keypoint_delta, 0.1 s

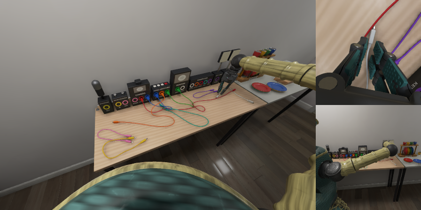R 505 524 665, -13 98 -12, -68 0 73, 15. Base. Head 5 46. Camera 1415, 0 72 70, 100 0 0

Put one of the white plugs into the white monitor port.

R497509500499499502504499495 B500500500
